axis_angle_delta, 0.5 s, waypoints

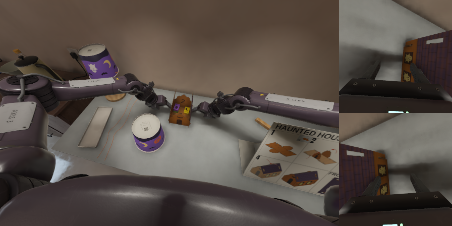R 546 -133 50, 36 35 -86, -9 -91 -41, 79. L 571 90 50, 29 -42 -86, -10 -91 41, 80. Base. Camera 128 8 616, 58 6 -81, 11 -99 0

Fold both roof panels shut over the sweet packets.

right position: 0.1 -0.3 1.0; gripper: 8.0
left position: 0.1 0.3 1.0; rotation: 0.95 0.26 -0.19 0.2; gripper: 8.0
base: 0.0 0.0 0.0
